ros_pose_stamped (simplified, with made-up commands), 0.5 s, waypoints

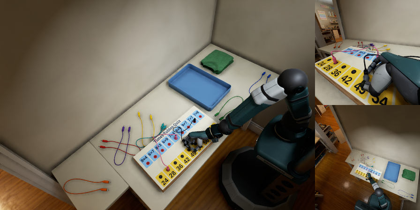R 408 405 60, -3 68 -73, 100 7 2, 2, tips 19 35 106, 18 58 107, 6 46 63. Base. Camera 155 825 1098, 45 -41 -79, -75 -66 -8
pose: {position: {x: 0.4080, y: 0.4048, z: 0.0596}, orientation: {x: -0.632, y: -0.683, z: -0.259, w: 0.261}}
gripper: {position: 0.0020}
thumb: {thumb_x: 0.0186, thumb_y: 0.0347, thumb_z: 0.1062}
index: {index_x: 0.0184, index_y: 0.0578, index_z: 0.1073}
middle: {middle_x: 0.0064, middle_y: 0.0456, middle_z: 0.0626}
base: {forward: 0.0000, left: 0.0000, turn_left: 0.000}

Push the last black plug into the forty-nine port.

pose: {position: {x: 0.4067, y: 0.4042, z: 0.0468}, orientation: {x: -0.632, y: -0.683, z: -0.255, w: 0.262}}
gripper: {position: 0.0000}
thumb: {thumb_x: 0.0195, thumb_y: 0.0520, thumb_z: 0.0968}
index: {index_x: 0.0221, index_y: 0.0411, index_z: 0.0970}
middle: {middle_x: 0.0064, middle_y: 0.0456, middle_z: 0.0627}
